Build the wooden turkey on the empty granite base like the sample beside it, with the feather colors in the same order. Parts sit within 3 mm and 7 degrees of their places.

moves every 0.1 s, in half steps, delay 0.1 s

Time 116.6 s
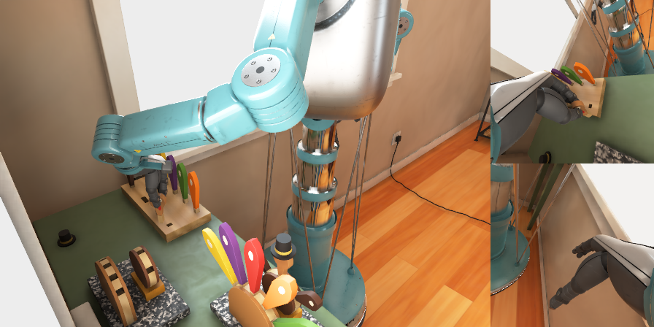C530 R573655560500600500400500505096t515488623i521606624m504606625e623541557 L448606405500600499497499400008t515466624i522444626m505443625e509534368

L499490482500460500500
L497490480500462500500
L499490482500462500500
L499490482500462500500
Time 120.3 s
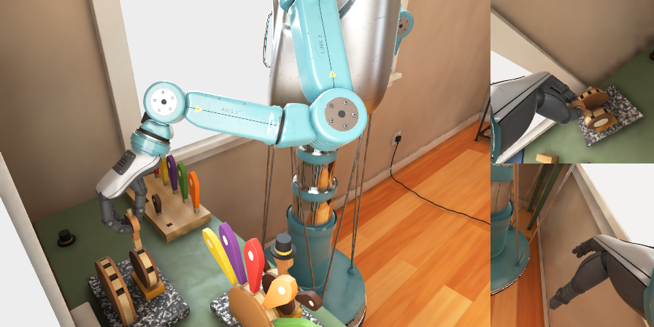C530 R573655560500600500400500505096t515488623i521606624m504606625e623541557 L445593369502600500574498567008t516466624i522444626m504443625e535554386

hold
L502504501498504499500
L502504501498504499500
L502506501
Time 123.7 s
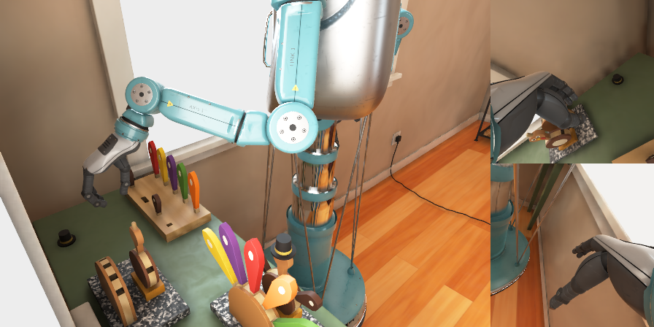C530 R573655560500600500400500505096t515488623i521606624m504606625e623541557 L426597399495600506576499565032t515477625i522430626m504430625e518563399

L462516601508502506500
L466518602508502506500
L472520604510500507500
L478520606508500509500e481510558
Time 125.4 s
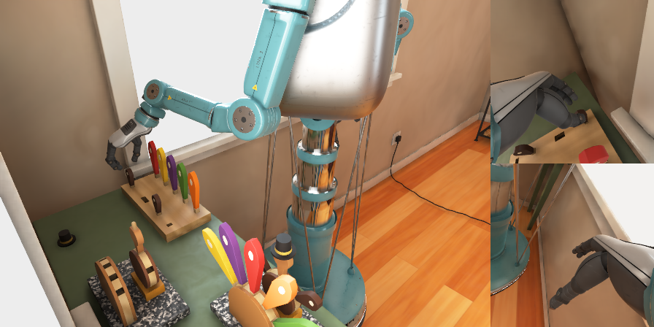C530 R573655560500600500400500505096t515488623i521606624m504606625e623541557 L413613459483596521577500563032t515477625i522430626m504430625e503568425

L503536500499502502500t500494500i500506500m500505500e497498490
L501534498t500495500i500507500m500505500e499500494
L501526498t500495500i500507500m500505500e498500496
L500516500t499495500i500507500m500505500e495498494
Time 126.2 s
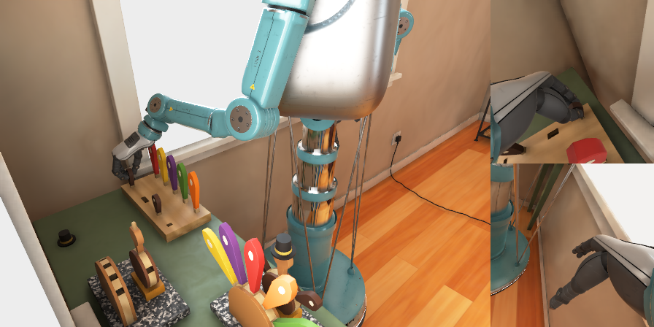C530 R574655560500600500400500505096t515488623i521606624m504606625e623541557 L413621459482596521578501563009t515467625i521443627m504441626e502567423

Lt500493498i500506498m500501499
Lt501487497i499509498m500500499
L500498500t501483496i499511497m500501498
L500492500m500503498
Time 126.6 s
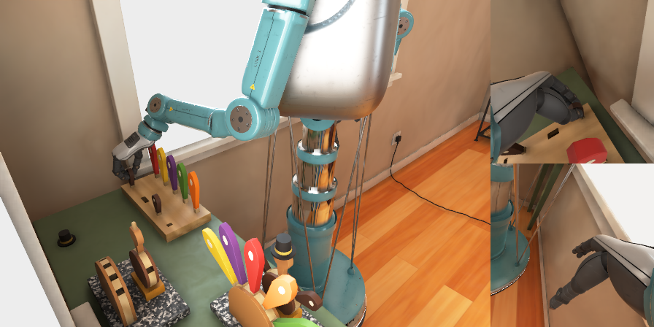C530 R573655560500600500400500505096t515488623i521606624m504606625e623541557 L413621459482596520578501563008t515466625i521444626m504442626e502567423

L500482500t502486496m500504498
L501466496497500498500
L502454487494500495500
L506456462484498488500
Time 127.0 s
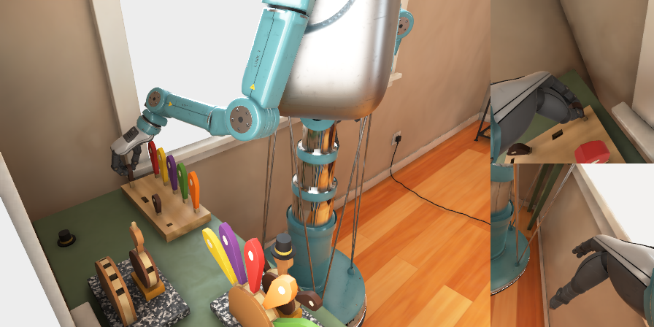C530 R573655560500600500400500505096t515488623i521606624m504606625e623541557 L413616458483597519578501563007t515466625i521444626m504442625e501567422

L511466436476498479500
L512476420471498476500
L513484415469500475500e476484465
L514488414469500475500e476482465
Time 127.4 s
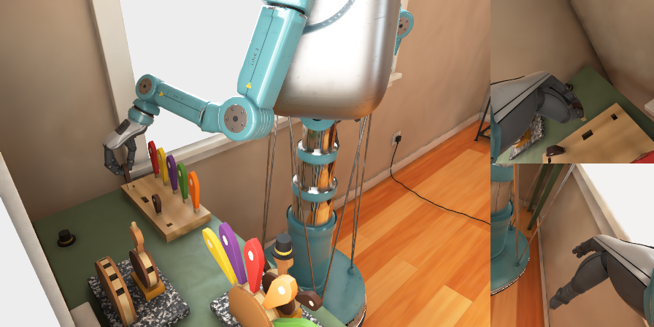C530 R573655560500600500400500505096t515488623i521606624m504606625e623541557 L416610443497600501577501563007t515466625i521444626m504442625e498565418

L514488414469498475500e478484469
L516490415469498475500e481484471
L516492415468498476500e484484471
L516494415468498476500e486484472
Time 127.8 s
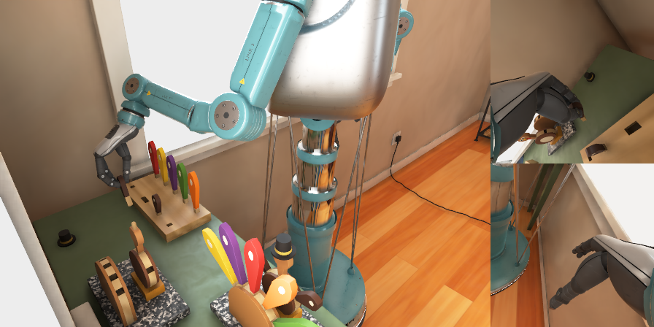C530 R573655560500600500400500505096t515488623i521606624m504606625e623541557 L420607424516596479577502564007t515466625i521444626m504442625e494562411

L519498414469498475500e486484472
L519498414469498475500
L519500414468498476500
L518504422471498479500
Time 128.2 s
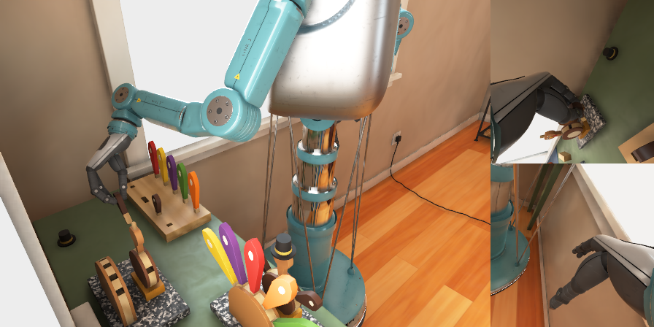C530 R573655560500600500400500505096t515488623i521606624m504606625e623541557 L425606404533584458577503564007t515466625i521444626m504442625e491558404

L520506430476500479500
L519508447485500486500
L516510462492500494500
L510506480
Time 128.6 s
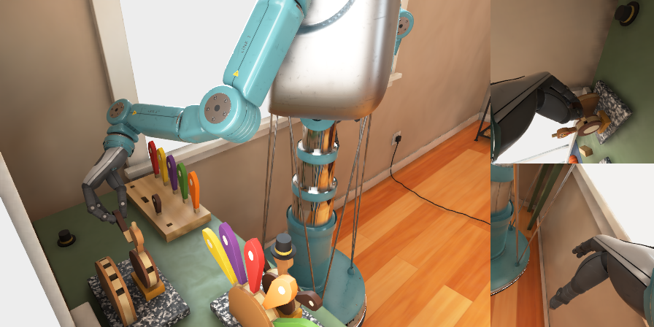C530 R573655560500600500400500505096t515488623i521606624m504606625e623541557 L429607390543572446577503564007t515466625i521444626m504442625e491556400

hold
L500500500
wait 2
L501502498498498503500
L504504498495494506500
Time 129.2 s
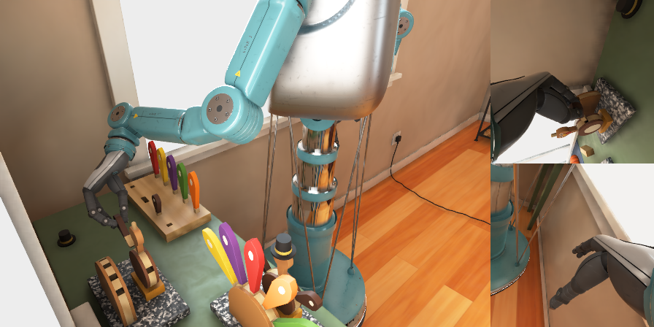C530 R573655560500600500400500505096t515488623i521606624m504606625e623541557 L430608389543572445577503564007t515466625i521444626m504442625e492556399

L505506496
L505504494
L505504494
L504504495
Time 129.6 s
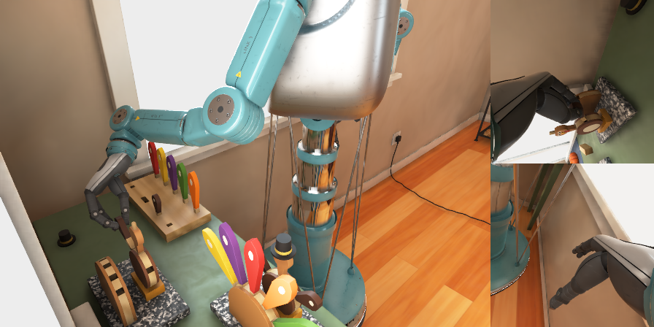C530 R573655560500600500400500505096t515488623i521606624m504606625e623541557 L431609388542572445575507566007t515466625i521444626m504442625e493556399

L506506492
L508508489
L511508488
L511508488
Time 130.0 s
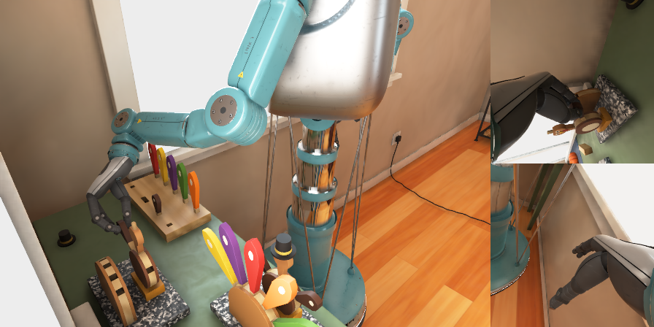C530 R573655560500600500400500505096t515488623i521606624m504606625e623541557 L432610386542572445575507566007t515466625i521444626m504442625e494556398

L508508489
L506506492
L504504495
hold
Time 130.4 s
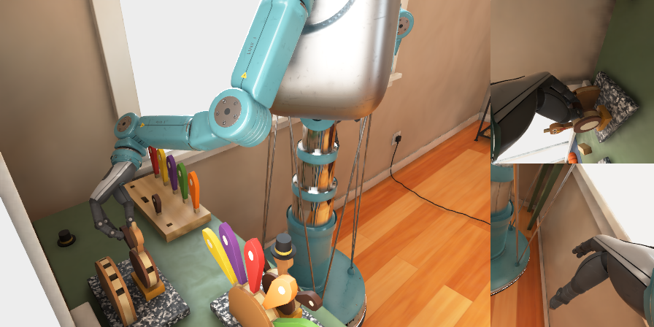C530 R573655560500600500400500505096t515488623i521606624m504606625e623541557 L434611384542572445575507566007t515466625i521444626m504442625e496556396

hold
hold
hold
Lt502493498i500506498m500502499
L500500500t499500500i500501500m500501500
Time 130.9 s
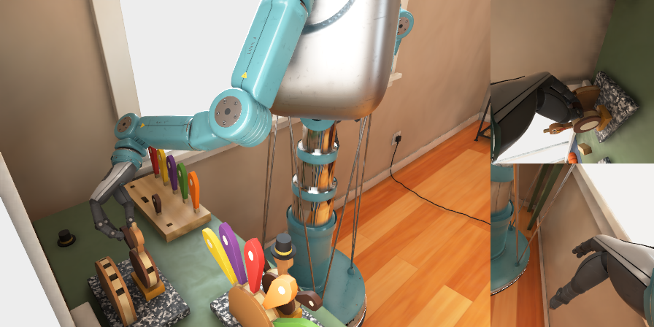C530 R573655560500600500400500505096t515488623i521606624m504606625e623541557 L434611384542572445575507566007t515466625i521444626m504442625e496556396

Lt500501500i500499500m500499500
Lt500501500i500498500m500498500
Lt500502500i500497500m500497500
L498498503t500502500i500497500m500497500
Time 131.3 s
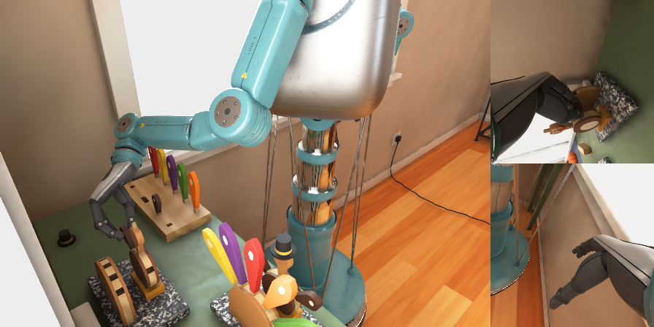C530 R573655560500600500400500505096t515488623i521606624m504606625e623541557 L434611384542572445575507566011t514468625i521443627m504441625e496556396

L491484518503500502500t500507499i499489499m500492500
L483470540506500505500t501509499i500487499m500489500
L484464568514502511500t501507500i500490499m500492500
L490466590522502517500
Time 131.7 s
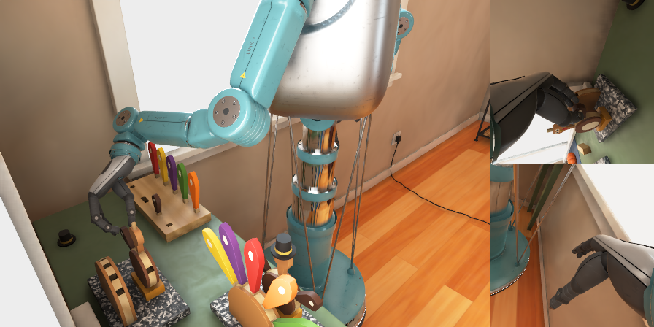C530 R573655560500600500400500505096t515488623i521606624m504606625e623541557 L432608388541574447575506566024t515473624i521434626m504434625e495557398

L495470601527502520500t500501500e503512522
L495474604527502520500e501514528
L497478605527502520500e504516535
L498478606526502519500
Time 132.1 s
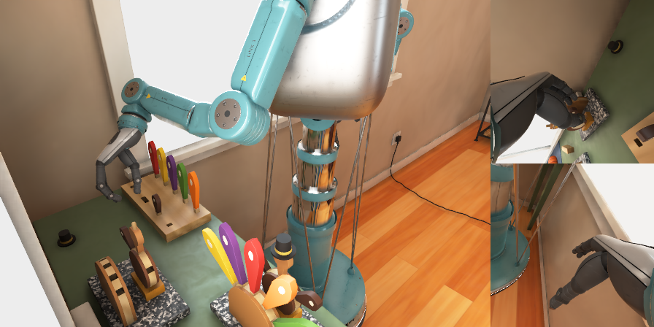C530 R574655560500600500400500505096t515488623i521606624m504606625e623541557 L430602409529587461575505566032t515477624i521429626m504430625e495559402

L498480606526502519500
L498482606527502520500i500501500
L500484604527502520500
L500484604527504520500
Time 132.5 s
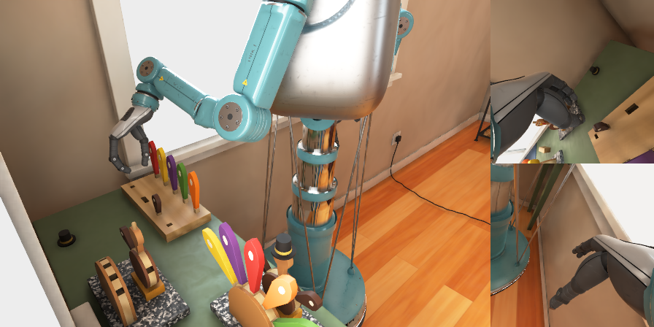C530 R573655560500600500400500505096t515488623i521606624m504606625e623541557 L430598433515597479576503565032t515477624i521429626m504430625e497563412

L500488607527504520500e508512546
L500492604527502520500e508510546
L500498597526502519500e512510544
L501502586522502517500e514508538
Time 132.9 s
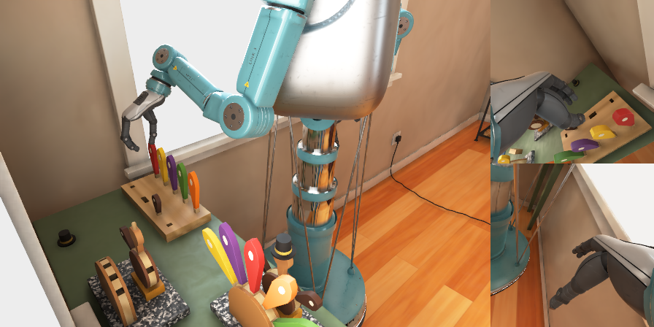C530 R573655560500600500400500505096t515488623i521606624m504606625e623541557 L429596456499600499577501564032t515477624i521430625m504430625e499566423

L501512563514502511500
L500518537
L500514517
L499506504502500501500
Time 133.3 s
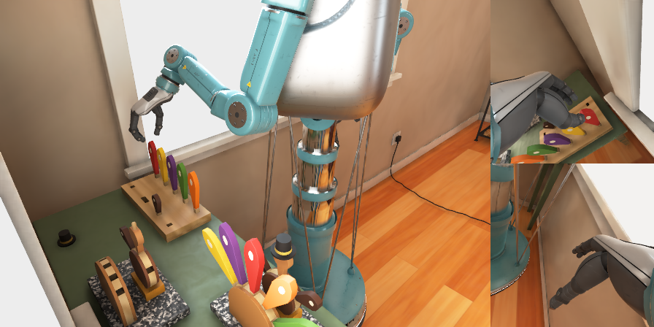C530 R574655560500600500400500505096t515488623i521606624m504606625e623541557 L429598471491599509577501563032t515477624i521430625m504430625e501567429

hold
hold
hold
hold
L500518500t500495500i500505500m500505500
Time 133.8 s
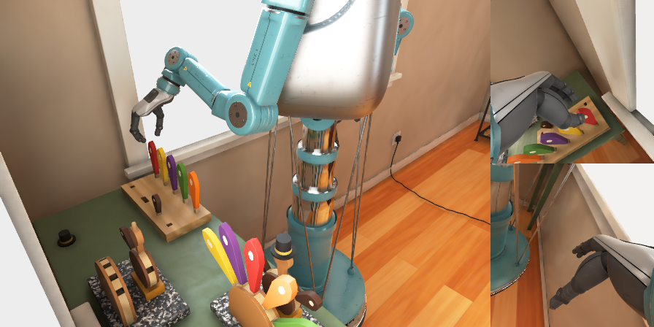C530 R573655560500600500400500505096t515488623i521606624m504606625e623541557 L429598472491599510577501563032t515477624i521430625m504430625e501567430

L500536500
L500544500i500506500m500505500e500500487
L500540500t500496500i500506500m500505500e490496480
L500530500t500496500i500506500m500505500e492498487
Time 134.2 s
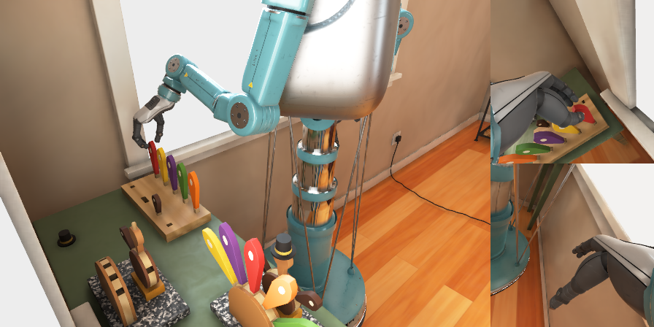C530 R573655560500600500400500505096t515488623i521606624m504606625e623541557 L429604472491599510577501563023t515472624i521435626m504434625e502568429

L500520500t500496500i500506500m500505500
L501510498t500496500i500506500m500505500
Lt500496500i500506500m500505500
L500500500t500496500i500506500m500505500
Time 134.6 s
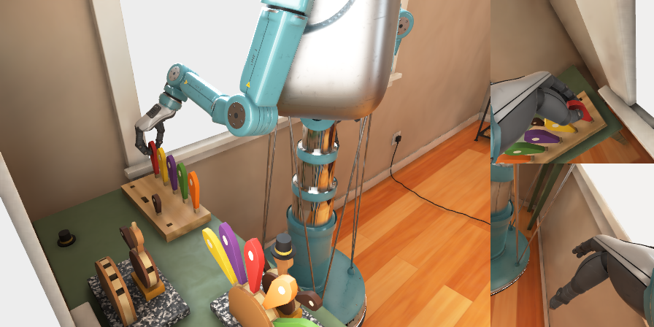C530 R573655560500600500400500505096t515488623i521606624m504606625e623541557 L429609472491599510577501563012t515468624i521442626m504440625e501567427

Lt500501500i500501499m500506500
Lt500497499i500504498m500501499
Lt500491498i499506498m500501499
L500500500t501486496i499508497m500501498
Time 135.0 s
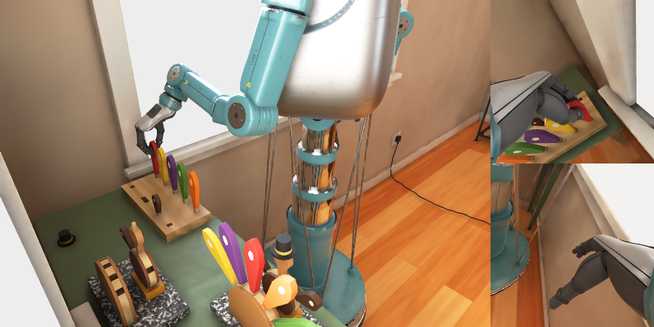C530 R574655560500600500400500505096t515488623i521606624m504606625e623541557 L429609472491599510577501563010t515469625i521445626m504445626e501567427

L500492500t501486496i499509497m500503498
L498482499t501486496i499510497m500505498
L496466495
L489454484
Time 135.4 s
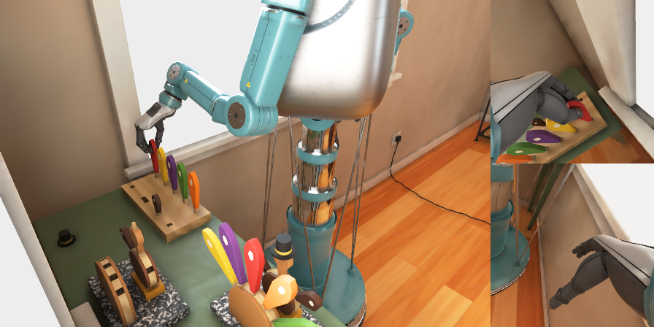C530 R573655560500600500400500505096t515488623i521606624m504606625e623541557 L429607472491599510577501563008t515467624i521445626m504443625e501567427

L471454456
L452460427498498499500
L448466409e472480444
L452470404
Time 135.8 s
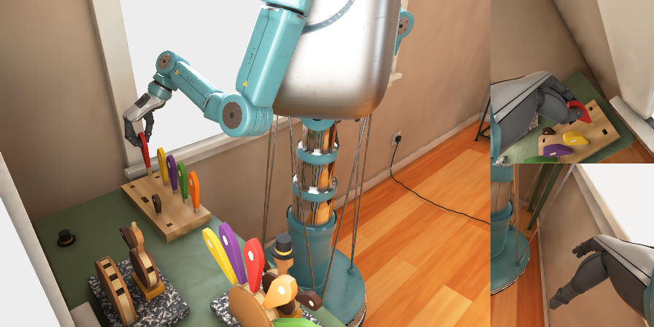C530 R574655560500600500400500505096t515488623i521606624m504606625e623541557 L423598462491599510577501564007t515467625i521445626m504444625e497566422

L460470400
L468472396
L473472393499498502500
L478474392e504474431
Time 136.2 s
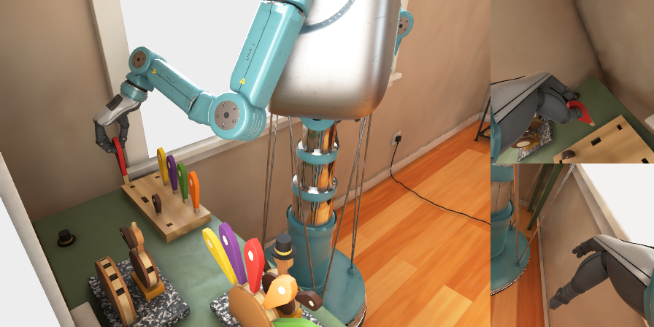C530 R573655560500600500400500505096t515488623i521606624m504606625e623541557 L414592441491599510577501564007t515467625i521445626m504444625e494561409

L488474392498498499500e510470430
L496474392e517470433
L504474391e526468435
L510476390
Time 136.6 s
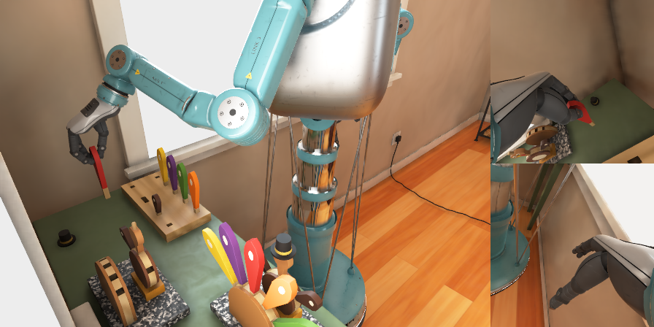C530 R573655560500600500400500505096t515488623i521606624m504606625e623541557 L411586418491599509576501565007t515467625i521445626m504444625e496555394

L517478390497498500500
L524480394
L533480395
L539480397498498499500
